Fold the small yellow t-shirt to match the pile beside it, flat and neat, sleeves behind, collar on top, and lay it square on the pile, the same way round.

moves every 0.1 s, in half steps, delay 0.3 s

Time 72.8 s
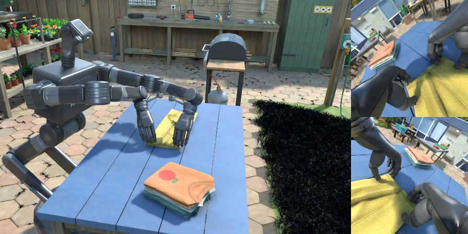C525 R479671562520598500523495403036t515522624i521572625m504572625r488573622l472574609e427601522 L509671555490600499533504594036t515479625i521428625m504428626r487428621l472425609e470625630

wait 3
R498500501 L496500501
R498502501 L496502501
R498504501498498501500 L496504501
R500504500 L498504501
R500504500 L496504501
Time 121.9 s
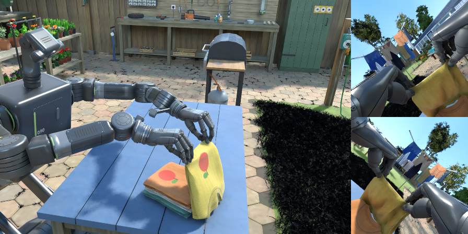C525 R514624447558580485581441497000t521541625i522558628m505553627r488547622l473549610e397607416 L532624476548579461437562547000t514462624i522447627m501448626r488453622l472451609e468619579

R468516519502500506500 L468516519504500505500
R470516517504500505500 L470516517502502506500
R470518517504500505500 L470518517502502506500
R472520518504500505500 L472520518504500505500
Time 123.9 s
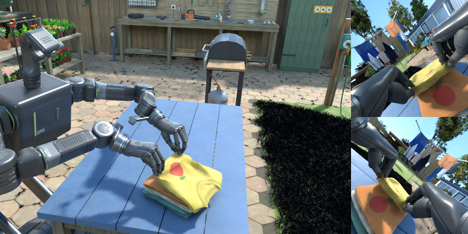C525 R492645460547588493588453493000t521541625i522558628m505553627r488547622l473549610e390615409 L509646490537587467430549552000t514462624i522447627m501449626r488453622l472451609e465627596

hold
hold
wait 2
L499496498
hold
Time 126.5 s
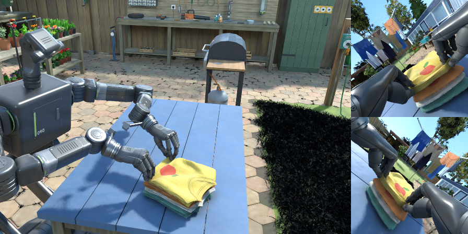C525 R483655465545589494589455492000t521541625i522558628m505553627r488547622l473549610e389620408 L501655495535588468429547553000t514462624i522447626m501448626r488453622l472451609e463631602

hold
hold
L498500501
hold
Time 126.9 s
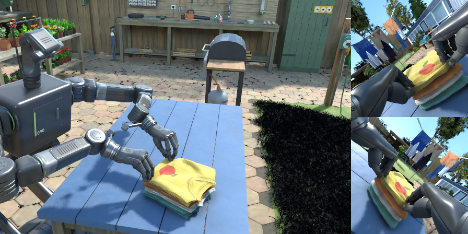C525 R482656465545589494589455492000t521541625i522558628m505553627r488547622l473549610e389621408 L500655495535588469429547553000t514462624i522447627m501448626r488453622l472451609e463632602

R496498501501500502500t500539478i497472488m500488493r499502500l499502500 Lt506462479i497524488m504511494r499498500l499498500
R494498502t497518491i498488495m500500497r499511501l499507501e500490500 L496502501501500502500t503482492i499508496m503500498r499493501l497490501
R495498504501498502500t495491499i499507498m500515500r499521501l498519501 L492500503t501507499i499488499m501488499r500483501l498481501
R495498504503498501500t495481499i500509497m501514499r500522500l500522500 L492500503501500504500t500517500i499483500m500485499r500481500l500480500
R494496502503500503500t495478500i500516498m500517499l501515499 L494498502t500521501i499480499m500483499r501486499l502487499
R494494502i500512499m500509499r501507499 L494496502501500502500t500514501i500488499m500488500r500491499l501493499
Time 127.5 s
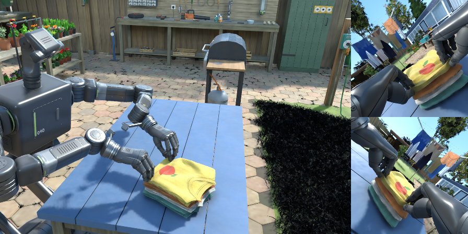C525 R482656466544590494589456492001t520541625i521559628m504556626r487553622l472553610e389620408 L500655495535589469429546553001t515461624i522445627m504445626r487449622l470445610e463631603

R494494502501500502500t500495500i500505500m500504500l501504499 L492496503501500502500t500504500i500497499m500495500r500494500l501495499
R492496503501500502500 L494496502501500502500r500496500
R494496502501500502500t501502500 L494496502501500502500t500499500l501498500
R494498502501500502500l500501500 L494496502501500502500
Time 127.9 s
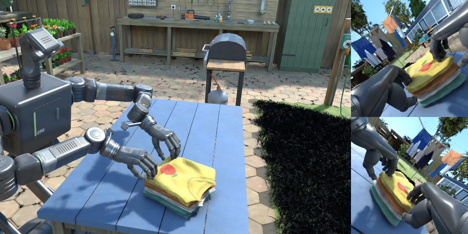C525 R481656466542590496590457492038t514520624i521574625m504573625r487572622l472571610e388619408 L499656496533589470428544553038t515480624i521426625m504427625r487431622l471428609e462631603

R495498504501500502500t500501500 L494496502501500502500
R493498504501500502500 L495496504501500502500
R491496505503500503500 L491498505501500504500
R485496507503500503500 L486496509503500503500
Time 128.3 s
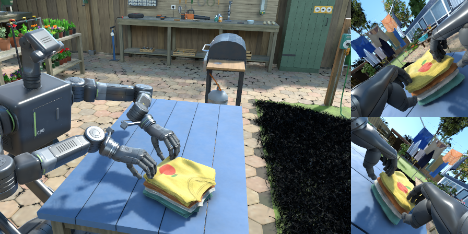C525 R480655467541591496591459492036t515521624i521572625m504572625r488573621l473574609e388619408 L498656496531590470427543553036t515479624i521428625m504428625r488428622l472425609e462631603

R480496509503500503500 L480494511503500503500
R479494511502500506500 L479494513504500505500
R479490511503500508500 L479492513504500507500
R480488511504500507500 L481488513504500507500
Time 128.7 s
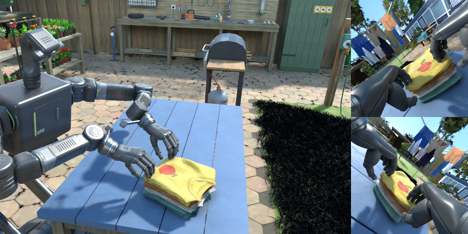C525 R478655468539592498592461491036t515522624i521572625m504572625r488573621l473574609e388618408 L496655498530591471426541554036t515479624i521428625m504428625r488428622l472425609e462630604

R483486506507500508500 L485486511505500509500
R487482500508500510500 L492482509506500511500
R490474495506500513500 L499474509508500512500
R490466491507500515500 L501466510509500514500
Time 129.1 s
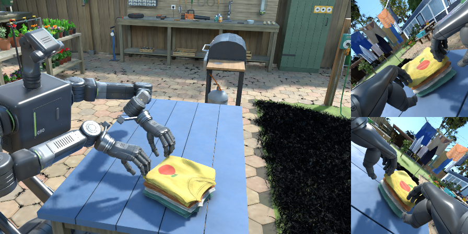C525 R474653470534594501594467490036t515522624i521572625m504572625r488573621l473574609e388616407 L492654501524594474424535555036t515479624i521428625m504428625r488428622l472425609e462628606

R490460489509500514500 L504460511509500514500
R490456489509500514500 L506456513509500514500e504464494
R491456486508500512500 L506456513508500512500
R491460486506500511500 L508458512506502511500
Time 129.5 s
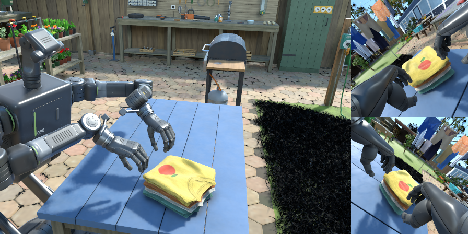C525 R472648469525597505596475488036t515522624i521572625m504572625r488573621l473574609e387612407 L492649503516596479422525557036t515479624i521428625m504428625r488428622l472425609e463624605

R495464485505500509500 L510462509505500509500
R501464483504500507500 L515464508504500507500
R504466480504500507500 L518468504504500507500
R507468477504500507500 L522468503504500507500
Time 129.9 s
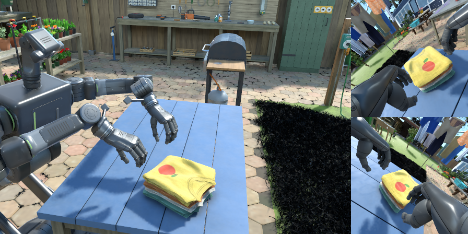C525 R470640467517598510598484487035t515522624i521572625m504572625r488573621l473574609e384607406 L494640506507598484420515558036t515479624i521428625m504428625r488428622l472425609e463618604

R511470475504500507500 L523468501504500507500
R513472475504500505500 L527470497504500505500
R515472476504500505500 L528474497503500503500
R515476476 L530476496503500503500
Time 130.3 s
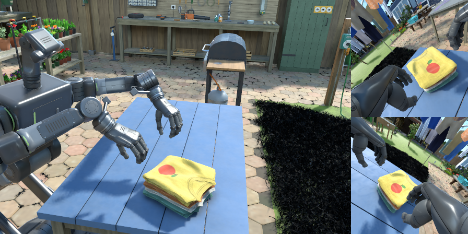C525 R472633462511598514599491487035t515522624i521572625m504572625r488573621l473574609e383604406 L498633507501599488419508559036t515479624i521428625m504428625r488428622l472425609e464613601

R517478475501500504500 L530478496
R517480475 L528480495501500502500
R518482477501500502500 L527482493501500502500
R514484480 L525484494
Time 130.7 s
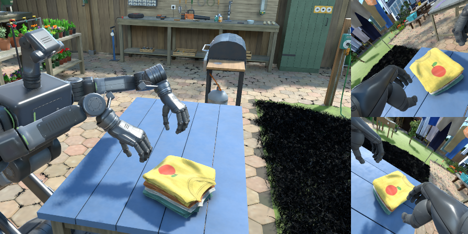C525 R475629457508598516599494487035t515522624i521572625m504572625r488573621l473574609e384602406 L504629506498599490419505559036t515479624i521428625m504428625r488428622l472425609e465611597

R514486480 L523484494
R513488483 L520486495
R509490489 L513490496e501488489
R503494495 Le500490494
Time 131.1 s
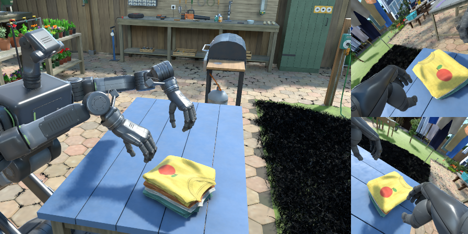C525 R479625452507598517599495487035t515522624i521572625m504572625r488573621l473574609e386601408 L510626505497599490419503559036t515479624i521428625m504428625r488428622l472425609e466609593

hold
hold
hold
L499498503
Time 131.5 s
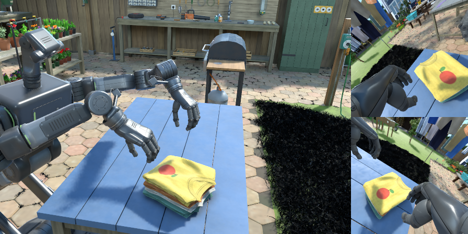C525 R481624450507598517599495487035t515522624i521572625m504572625r488573621l473574609e386601408 L513625504497599490419503559036t515479624i521428625m504428625r488428622l472425609e466607591

L499498504 B500500499
L500498506500498500500 B500500498
L499498511 B500500496
L501496515500498500500 B500500494
L500496519500496500500 B500500492
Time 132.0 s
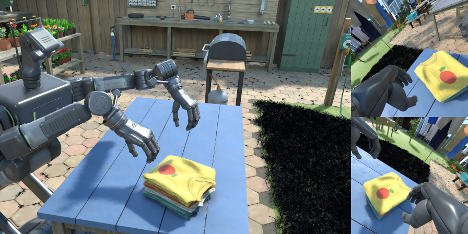C525 R481624450507598517599495487035t515522624i521572625m504572625r488573621l473574609e386601408 L513625504497599490419504559036t515479624i521428625m504428625r488428622l472425609e466607591

L501498521 B500500491
L502498525502496499500 B500500489
L503498528502494499500 B500500488
L503498533500494500500 B500500486
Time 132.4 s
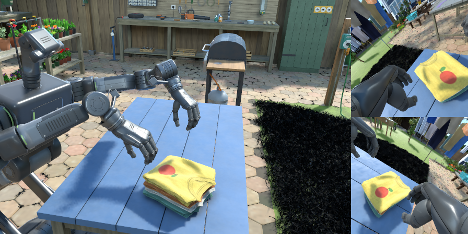C525 R479624448507598516599495485035t515522624i521572625m504572625r488573621l473574609e384601408 L513624504497599490419504558036t515479624i521428625m504428625r488428622l472425609e467607591

L504498537500494500500 B500500485
L503498541500494500500 B500500484
L504496543500492500500 B500500483
L504496543500492500500 B500500481
